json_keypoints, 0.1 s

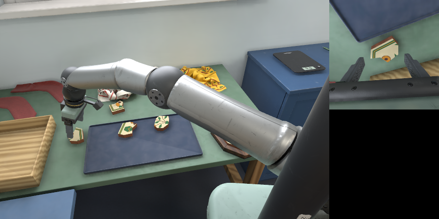R 367 704 62, 0 26 -97, -100 2 0, 85. Base. Camera -227 289 650, 77 9 -63, 9 -100 -3
{"arm": {"points": [366.5, 672.9, 177.5, 419.0, 703.2, 61.5, 314.4, 705.2, 61.8]}, "base": [0.0, 0.0, 0.000]}

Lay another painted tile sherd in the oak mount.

{"arm": {"points": [366.9, 672.7, 175.6, 419.8, 703.3, 59.8, 315.2, 705.2, 59.8]}, "base": [0.0, 0.1, 0.000]}
